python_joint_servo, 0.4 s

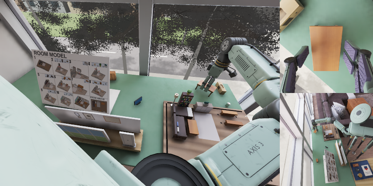R joints 38 101 -90 68 100 -94 -46, 854 -37 56, 0 0 -100, -97 23 0, 75. Torso joints 567. Base. Head 34 48. Camera 221 44 515, 55 37 -74, 56 -83 0
arm.servo_j([0.658, 1.759, -1.578, 1.184, 1.746, -1.636, -0.803])
arm.gripper.move(0.075)
torso.move(0.567)
base.move(0.000, 0.000, 0.000)
head.move(0.594, 0.838)

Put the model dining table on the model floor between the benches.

arm.servo_j([0.663, 1.758, -1.575, 1.192, 1.744, -1.631, -0.807])
arm.gripper.move(0.048)
head.move(0.591, 0.837)
